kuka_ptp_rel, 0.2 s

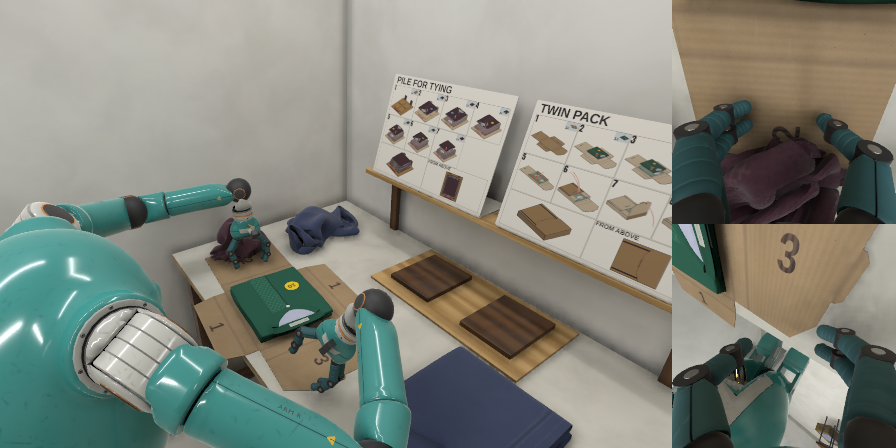R joints 42 64 -24 114 -76 87 -50, 361 -191 60, -26 54 -80, 3 -82 -57, 70, tips 0 -44 144, 12 43 146, -12 43 145. L joints 67 55 -39 79 -107 93 -165, 563 294 19, 0 -8 -100, -96 26 -2, 72, tips 0 45 145, 12 -44 147, -12 -44 147. Torso joints 440. Base. Camera -79 -715 757, 63 62 -47, 70 -72 -1

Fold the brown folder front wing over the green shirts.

R: PTP_REL {A1 -2.57, A2 -0.71, A3 0.97, A4 -2.18, A5 1.55, A6 -1.39, A7 -3.98}
R: GRIP(70.1)
L: GRIP(70.7)
